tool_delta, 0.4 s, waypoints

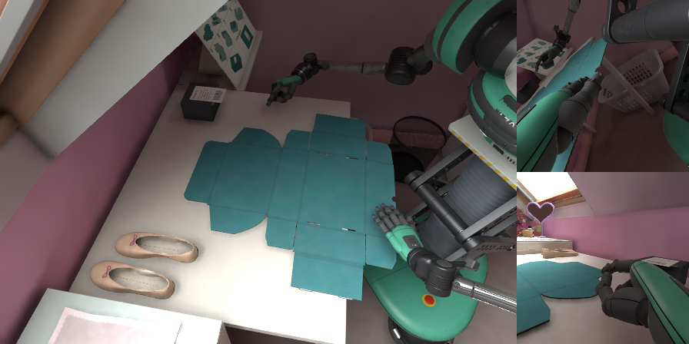R 64 801 916, -21 62 -76, -82 -53 -21, 0, tips 33 79 95, 29 110 122, 5 40 64, -10 38 59, -22 38 54. L 366 885 436, -10 95 29, 13 30 -94, 30, tips 56 -104 74, 27 -144 97, 4 -154 101, -18 -145 97, -40 -123 85. Base. Camera 1539, -1 78 62, 100 2 0

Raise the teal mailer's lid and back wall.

R501500501t500500500i500500500m500500500r500500500l500500500 L493506528506486504499t500500500i500501500m500501502r500501501 B500500500
